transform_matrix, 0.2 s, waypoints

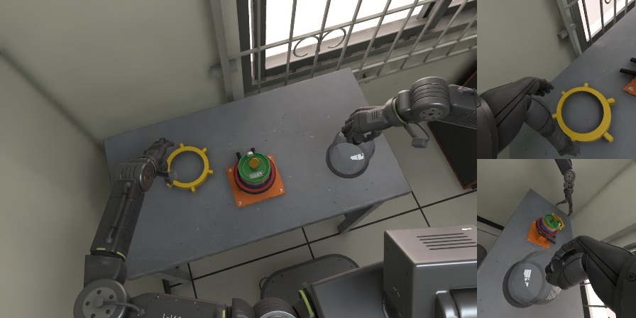R 414 -129 214, -1 0 -100, 38 93 0, 22, tips 12 24 104, 18 58 105, 3 58 105, -10 53 102, -24 55 92. L 548 352 97, -5 -19 -98, -98 22 1, 81, tips 13 18 99, 18 -97 100, 4 -98 101, -11 -98 97, -24 -95 81. Base. Camera 128 219 1044, 37 -5 -93, -29 -96 -6
right matrix: -0.925 0.380 -0.008 0.414 0.380 0.925 -0.001 -0.129 0.007 -0.004 -1.000 0.214; gripper: 0.022; thumb: 0.012 0.024 0.104; index: 0.018 0.058 0.105; middle: 0.003 0.058 0.105; ring: -0.010 0.053 0.102; little: -0.024 0.055 0.092
left matrix: -0.214 -0.976 -0.049 0.548 -0.958 0.219 -0.187 0.352 0.193 0.007 -0.981 0.097; gripper: 0.081; thumb: 0.013 0.018 0.099; index: 0.018 -0.097 0.100; middle: 0.004 -0.098 0.101; ring: -0.011 -0.098 0.097; little: -0.024 -0.095 0.081
base: 0.000 0.000 0.000

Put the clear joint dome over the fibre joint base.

right matrix: -0.921 0.390 0.004 0.424 0.390 0.921 0.001 -0.027 -0.003 0.003 -1.000 0.284; gripper: 0.007; thumb: 0.014 0.040 0.099; index: 0.017 0.047 0.102; middle: 0.004 0.053 0.103; ring: -0.010 0.052 0.102; little: -0.024 0.054 0.092
left matrix: -0.007 -1.000 0.001 0.557 -0.978 0.007 -0.209 0.374 0.209 -0.002 -0.978 0.059; thumb: 0.013 0.019 0.098; middle: 0.003 -0.098 0.101; ring: -0.011 -0.098 0.098
base: 0.000 0.000 -0.001
